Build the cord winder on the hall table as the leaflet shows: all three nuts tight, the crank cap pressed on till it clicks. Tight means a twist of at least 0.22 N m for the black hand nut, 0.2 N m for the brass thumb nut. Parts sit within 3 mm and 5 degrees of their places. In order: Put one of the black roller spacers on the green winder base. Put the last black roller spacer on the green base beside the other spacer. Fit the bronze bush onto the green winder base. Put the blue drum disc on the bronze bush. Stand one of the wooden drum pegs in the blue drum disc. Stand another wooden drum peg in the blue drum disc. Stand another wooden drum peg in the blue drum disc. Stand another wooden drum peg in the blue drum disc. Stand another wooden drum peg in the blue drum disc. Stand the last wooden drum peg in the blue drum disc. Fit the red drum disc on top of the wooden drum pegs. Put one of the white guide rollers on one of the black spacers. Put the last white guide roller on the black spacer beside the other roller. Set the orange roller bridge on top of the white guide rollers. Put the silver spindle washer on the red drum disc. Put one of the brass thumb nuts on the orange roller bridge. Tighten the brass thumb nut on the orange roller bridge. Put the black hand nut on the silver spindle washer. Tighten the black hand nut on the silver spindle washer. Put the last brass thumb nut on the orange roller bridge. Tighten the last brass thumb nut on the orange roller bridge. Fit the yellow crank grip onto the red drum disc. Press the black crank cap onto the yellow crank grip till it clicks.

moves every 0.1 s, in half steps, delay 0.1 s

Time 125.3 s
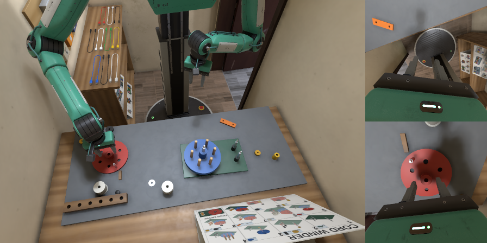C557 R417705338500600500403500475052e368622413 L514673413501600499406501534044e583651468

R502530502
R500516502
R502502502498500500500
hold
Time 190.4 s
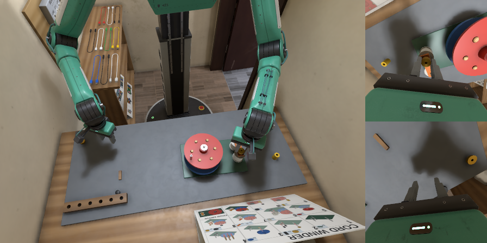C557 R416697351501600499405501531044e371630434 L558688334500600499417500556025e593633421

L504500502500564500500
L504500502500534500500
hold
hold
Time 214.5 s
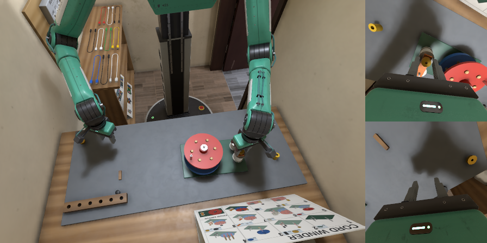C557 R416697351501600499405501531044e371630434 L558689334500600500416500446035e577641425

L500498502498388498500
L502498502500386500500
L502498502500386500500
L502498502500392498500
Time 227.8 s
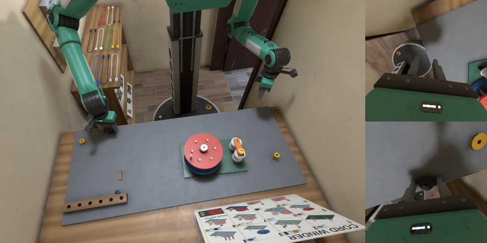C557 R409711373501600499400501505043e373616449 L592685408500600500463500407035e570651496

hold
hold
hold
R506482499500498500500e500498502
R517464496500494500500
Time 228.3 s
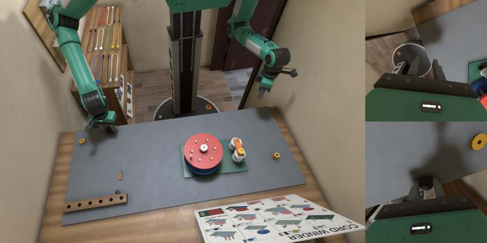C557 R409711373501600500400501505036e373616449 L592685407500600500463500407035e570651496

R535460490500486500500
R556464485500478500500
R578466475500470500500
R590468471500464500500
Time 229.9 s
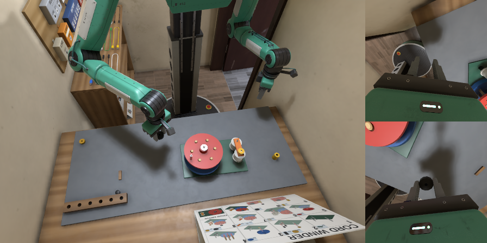C557 R479685349500600499441500419036e406634403 L592685408500600500463500407035e570651496

R596470472500462500500e564490419
R596470470500462500500
R594470469500462498500
R594470471500462498500e570472424
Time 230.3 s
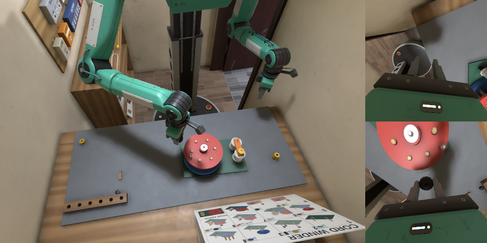C557 R499679343500600500466500406036e421632388 L592685407500600500463500407035e570651496

R584476474500466500500e563468431
R574484475498470500500
R556498485500478498500
R537504491500484498500
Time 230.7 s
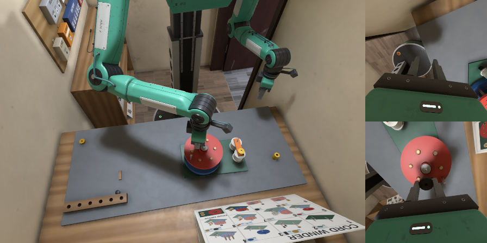C557 R516675337500600500490500401036e433627377 L592685407500600500463500407035e570651497

R519502494
hold
R500498502498500500500
hold
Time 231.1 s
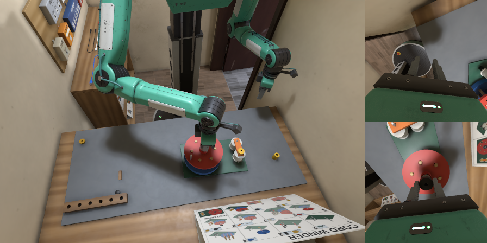C557 R520676336501600500495500400036e435627376 L592685408500600500463500407035e570651497

hold
R498500502
hold
R498500502
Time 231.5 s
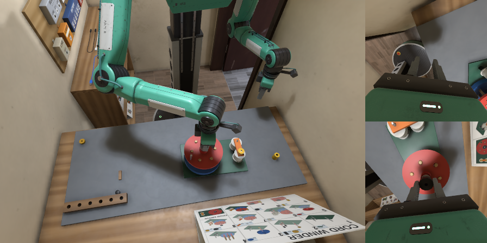C557 R520676336501600499495499400036e435627376 L592685408500600500463500407035e570651497

R496500501
hold
hold
hold
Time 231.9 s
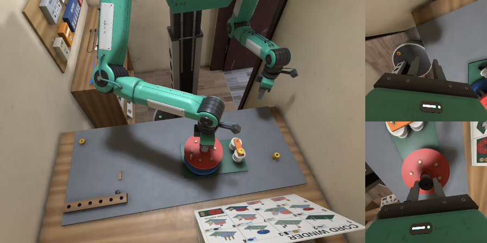C557 R519676336501600499495499400036e435627376 L592685408500600500463500407035e570651497

R502498502
R503500504
R503504504502500502500
R501508504
R500510502
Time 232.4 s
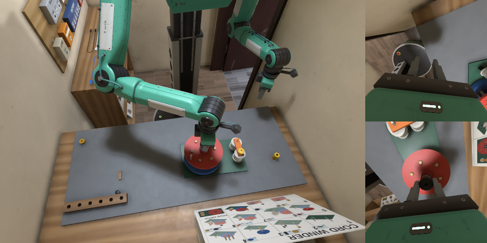C557 R520677336500600500495500400036e436627376 L592685408500600500463500407035e570651497

R498510502
R500512502
R500508502
hold
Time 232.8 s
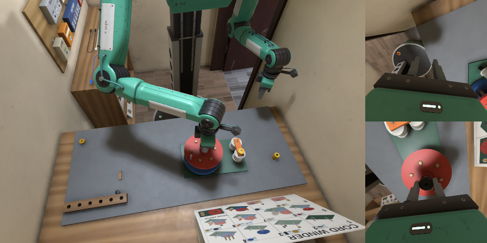C557 R520680336499600500495500400036e436628376 L592685408500600500463500407035e570651497

hold
R500498502500500500500
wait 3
R500500502500520498506
R502500502500546498500
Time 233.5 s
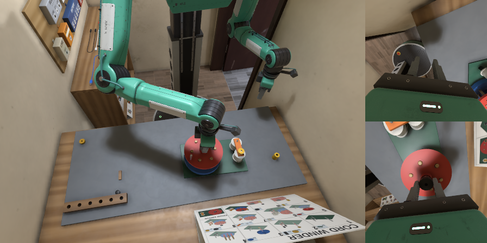C557 R520680336499600500494500400036e436628377 L592685408500600500463500407035e570651497

R502502500500576500500e510514513
R502502500500600500500e510514513
R500502500500612500500e507508507
R500500498500612500500e502500502
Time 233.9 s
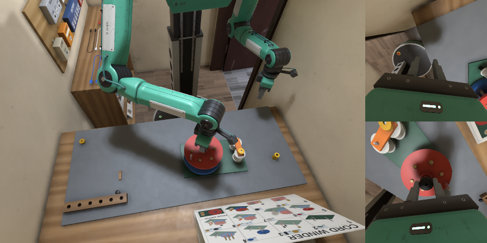C557 R520680336500600500438500421036e437631379 L592685408500600500463500407035e570651496

R500500498500614500500e502500502
R500500498500614500500e502502502
R498500498500614500500e498498498
R498500498500614500500e500504504
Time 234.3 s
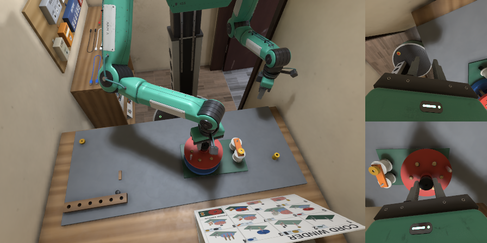C557 R520680336500600500400500493036e437631379 L592685408500600500463500407035e570651496

R498500498498612500500e501506506
R498500498498614500500e498502502
R496500498500614500500e496496498
R496500498500614500500e500500500
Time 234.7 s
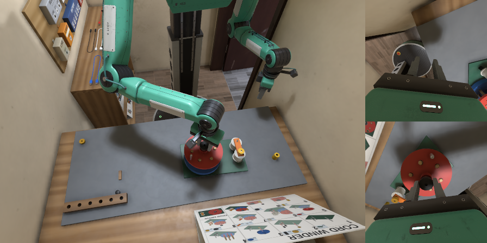C557 R519680336501600500427501568036e437631380 L592685408500600500463500407035e570651496

R496500498498614500500e500502504
R496500500498610500500
R496500500500590500500
R496500500500564500500
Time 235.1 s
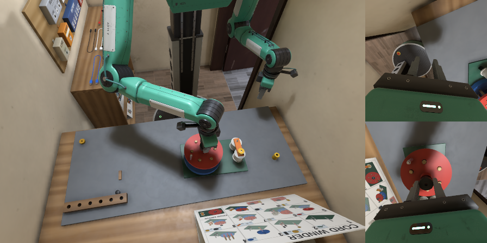C557 R519680336501600499498501600036e439634383 L592685408500600500464500407035e570651496

R496500500500534500500
hold
hold
R498498502
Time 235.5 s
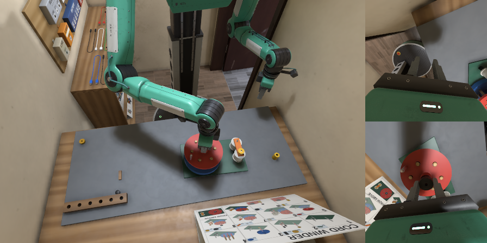C557 R519680336501600499519501598036e440635385 L592685408500600500463500407035e570651496

hold
hold
hold
R500498502
hold
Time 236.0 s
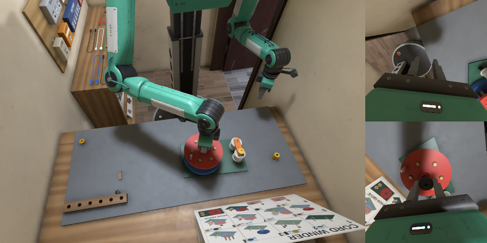C557 R519680336501600499519501598036e440635385 L592685408500600500463500407035e570651497

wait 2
R498498502500496500510
R498500500500480500500
R498500498500456502500
R498500500500426502500
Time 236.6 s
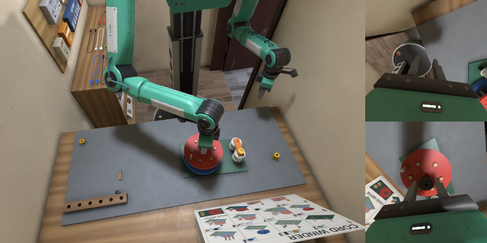C557 R519680336501600499509501600046e439634383 L592685408500600500463500407035e570651497

R500498500500402500500
R502498502500390498500
R502498502500386500500
R502498502500388500500
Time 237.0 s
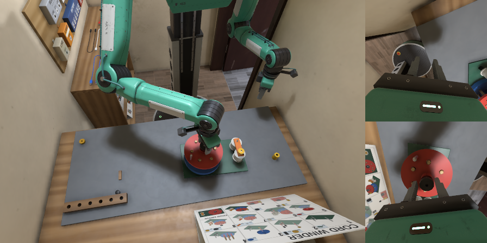C557 R520680335501600500441501581046e435626375 L592685408500600500463500407035e570651497

R500498502500388500500
R500498504500388500500
R500496504500388500500
R500496504500386498500
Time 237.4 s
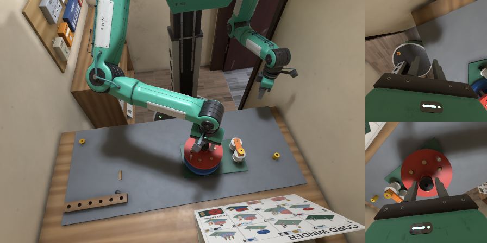C557 R520680336500600500401500511046e433619368 L592685408500600500463500407035e570651497

R500498502500388498500
R498498502500386500500
R500498502500386500500
R500498502500388500500
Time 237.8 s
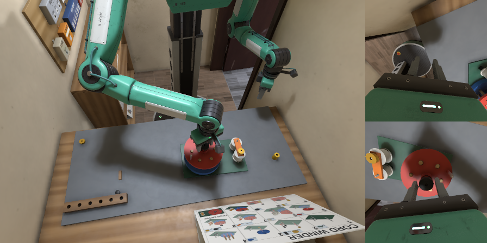C557 R519680336500600500425500434046e431611363 L592685408500600500463500407035e570651497

R500498502500386500500
R500498502500386500500
R498498502500388500500
R498498502500388498500
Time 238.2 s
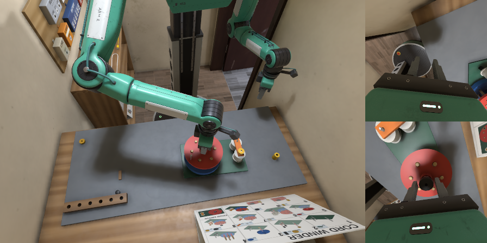C557 R520680336500600500498500400046e432605358 L592685408500600500463500407035e570651497

R500498502500388498500
R500498502500388500500
R500498502500388500500
R500498502500386500500
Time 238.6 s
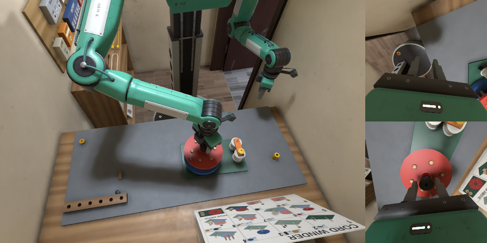C557 R519680336500600500573500432046e432598354 L592685408500600500463500407035e570651497

R500496502500388500500
R500496502500386500500
R500498502500388500500
R500498502500388500500
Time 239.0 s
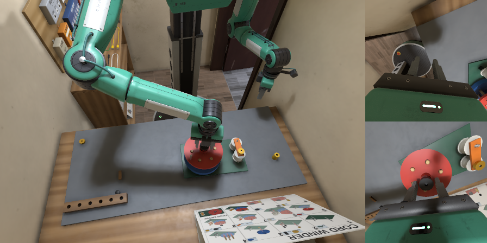C557 R519680336500600500600500507046e434593352 L592685408500600500463500407035e570651497

R500498502500390500500
R500498500500412500500
R500498502500442500487
R500498502500488500500
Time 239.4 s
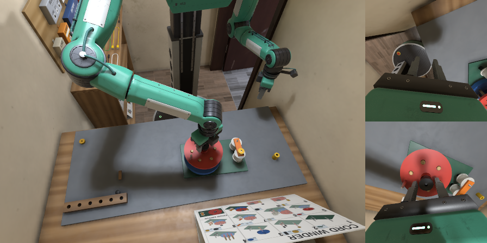C557 R519680336500600500571500570046e435589350 L592685408500600500463500407035e570651497

R500498502500532500500
R500498502500574500500
R500498502500600500500
R500498502500612500496
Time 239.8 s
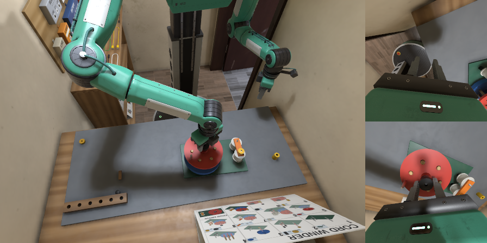C557 R520680336500600500589500545036e434591351 L592685408500600500463500407035e570651497

R500498502500614500500
R500498502500614500500
R500498502500614500500
R500498502500614500500
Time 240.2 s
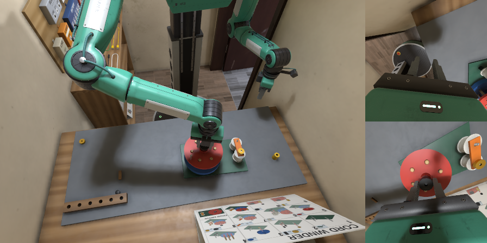C557 R520680336500600500594500465036e433597354 L592685408500600500463500407035e570651497

R500498502500614500500
R500498502502614500500
R500498502502614500500
R500498502500614500500
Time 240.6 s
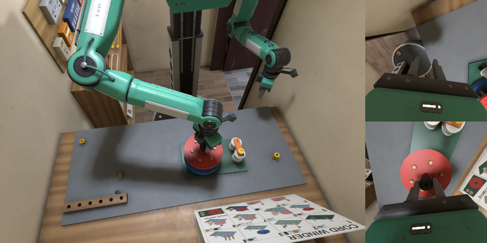C557 R520680336500600500536500407036e432603357 L592685408500600500463500407035e570651497

R500498502500612500500
R500498502500614500500
R500498502500612500500
R500498502500614500500
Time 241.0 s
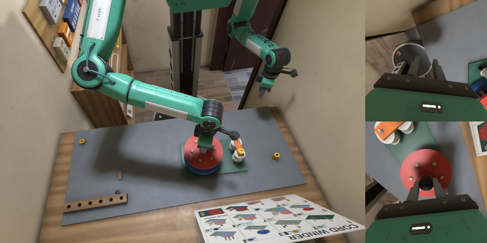C557 R520680336500600499456499410036e431609361 L592685408500600500463500407035e570651497

R500498502500612500500
R500498502500612500500e504540529
R500498502500614500500
R500498502500614498500
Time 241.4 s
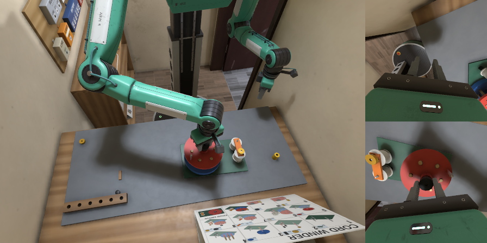C557 R520680336500600500404500472036e432617367 L592685408500600500463500407035e570651497

R500498502500614498500
R500498502500614500500
R500498502500612500500
R500498502500612500500
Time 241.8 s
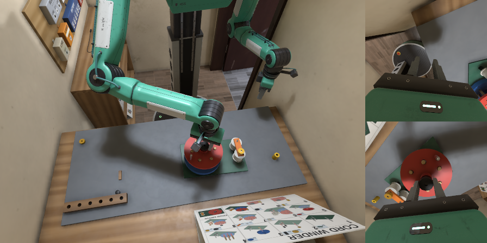C557 R520680336500600500415500552036e434625373 L592685408500600500463500407035e570651497

R500498502500612500500
R500498502500614500500
R500498502500608500500
R500498502500588500500
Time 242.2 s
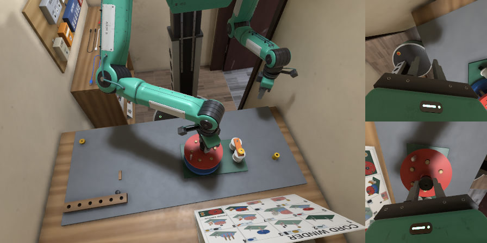C557 R519680336500600500481500598036e438632381 L592685408500600500463500407035e570651497

R500498502500562500500
R500498502500532500500
hold
hold
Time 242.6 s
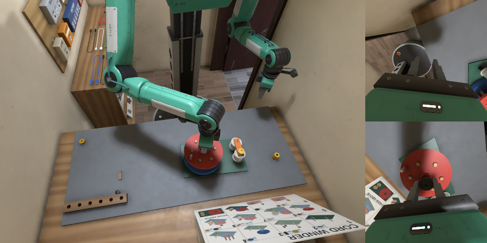C557 R519680336500600500519500598036e440635384 L592685408500600500463500407035e570651496

hold
hold
R500498502500480500511
R500498502500454500500
R500498500500424500500
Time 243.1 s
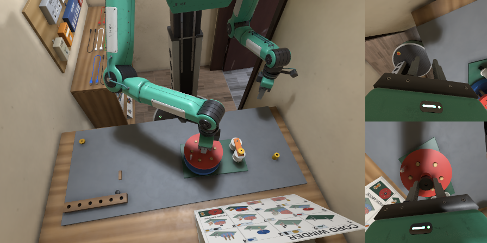C557 R520680336500600500510500600047e439633382 L592685408500600500463500407035e570651496

R500500502500400500500
R500498502500390500500
R498498502500388500500
R500498502500388498500
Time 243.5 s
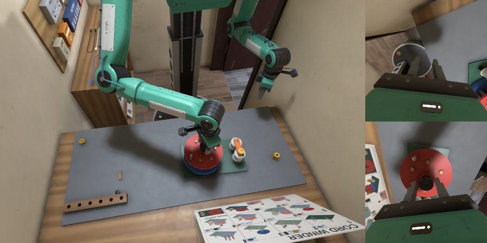C557 R520680336500600500441500581047e435626374 L592685408500600500463500407035e570651496

R500498502500388498500
R500498502500388500500
R500498502500388500500
R500498502500386500500
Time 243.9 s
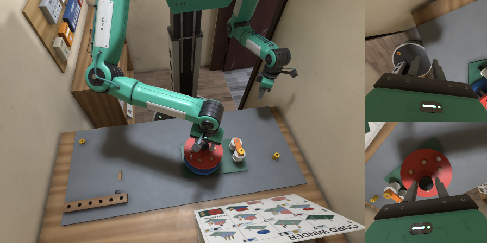C557 R520681336500600499401500511047e432618368 L592685408500600500463500407035e570651497

R500498502500386500500
R500496502500388500500
R500496502500388498500
R500498502500386498500
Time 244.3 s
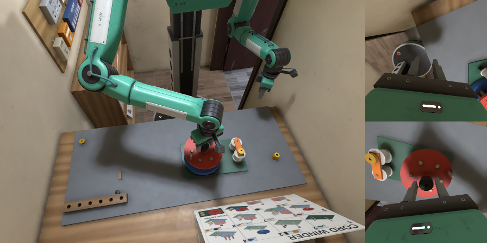C557 R520681336500600499424499434047e431611362 L592685408500600500463500407035e570651497

R498498502500386500500
R498498502500386500500
R500498502500388500500
R500498502500388500500
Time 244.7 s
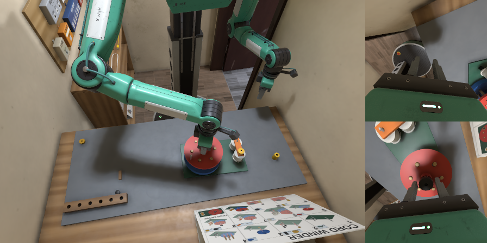C557 R519681336500600500498500400047e431604358 L592685408500600500463500407035e570651497

R500498502500386500500
R500498502500386500500
R500498502500386500500
R500498502500386500500
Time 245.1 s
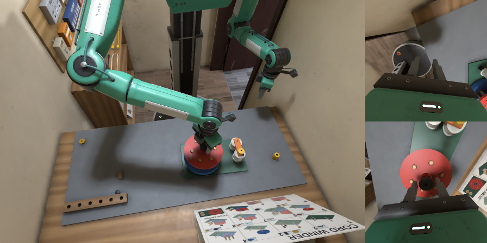C557 R520681336500600500573500431047e433598354 L592685408500600500463500407035e570651497

R500498502500388500500
R500498502500386500500
R500498502500386500500
R500496502500388500500
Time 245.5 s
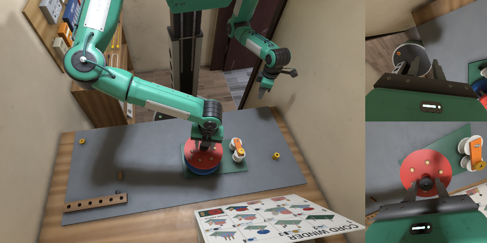C557 R520681336500600500600500507047e434592351 L592685408500600500463500407035e570651497

R500498502500392500500
R500498502500412500500
R500498502500442500486
R500498502500488500500
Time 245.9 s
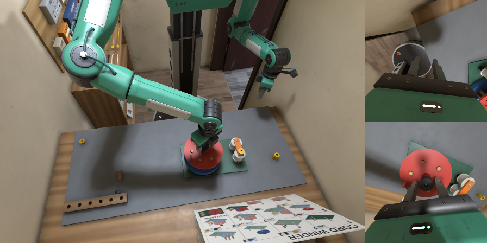C557 R519681336500600500572500570047e435588349 L592685408500600500463500407035e570651497

R500498502500532502500
R500498502500572502500
R500498502500600500500
R500498502500612500496
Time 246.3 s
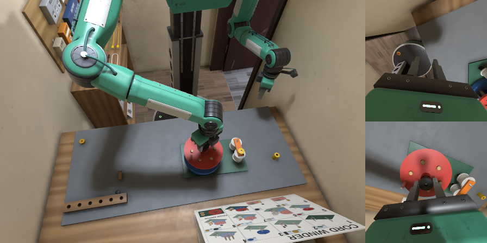C557 R520681336500600500589500545036e435591351 L592685408500600500463500407035e570651497

R500498502500614500500
R500498502500614500500
R500498502500614500500
R500498502500612500500
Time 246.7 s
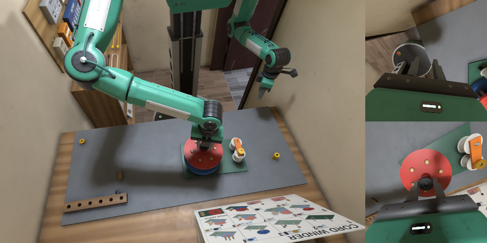C557 R520681336500600500593500464036e433597353 L592685408500600500463500407035e570651497

R500498502500612500500
R500498502500614500500
R500498502500614500500
R500498502500614500500e499536522
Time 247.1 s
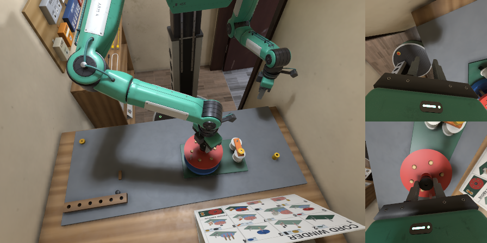C557 R520681336500600500537500407036e432603357 L592685408500600500463500407035e570651497

R500498502500614500500
R500498502500614500500
R500498502500614500500
R500498502500614500500
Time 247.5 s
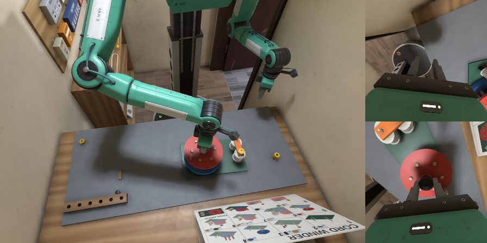C557 R520681336500600500456500410036e431610362 L592685408500600500463500407035e570651497

R500498502500614500500
R500498502500612500500
R500498502500612500500
R500498502500612500500
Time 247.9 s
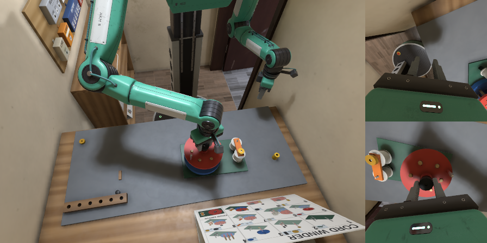C557 R520681336500600499404500472036e432617367 L592685408500600500463500407035e570651497

R500498502500614500500
R500498502500614500500
R500498502500612500500
R500498502500612500500
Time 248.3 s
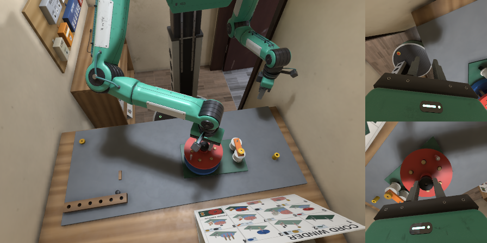C557 R520681336500600499415500552036e434624373 L592685408500600500463500407035e570651497

R500498502500614500500
R500498502500614500500
R500498502500608498500
R500498502500588498500
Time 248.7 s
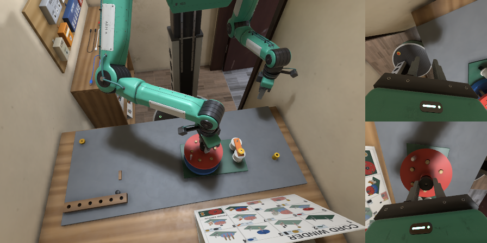C557 R520681336500600499481501598036e438632381 L592685408500600500463500407035e570651497

R500498502500562500500
R500498502500534500500
hold
hold
